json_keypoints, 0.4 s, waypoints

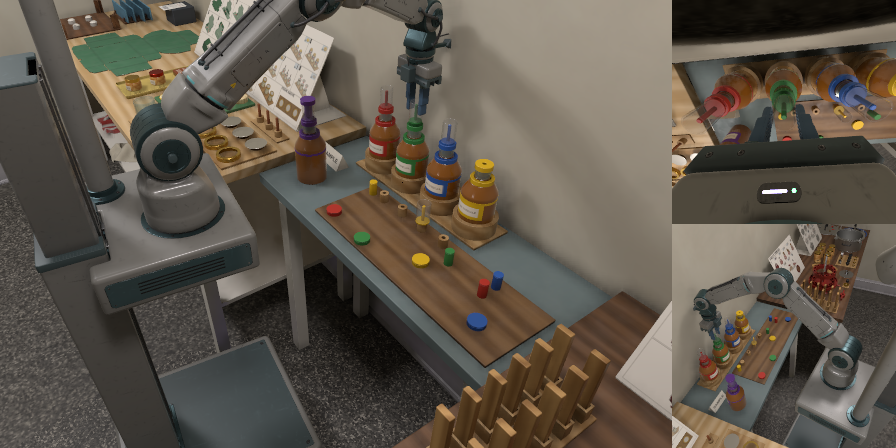R 679 110 236, 1 0 -100, 13 -99 0, 33. Base. Camera -25 -903 816, 34 72 -61, 90 -44 -2
{"arm": {"points": [678.2, 109.9, 356.5, 675.4, 136.1, 236.4, 682.5, 83.6, 236.5]}, "base": [0.0, 0.0, 0.000]}

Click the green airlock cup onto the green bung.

{"arm": {"points": [678.1, 110.1, 340.1, 676.0, 131.4, 220.1, 681.8, 88.8, 220.1]}, "base": [0.1, 0.0, 0.000]}
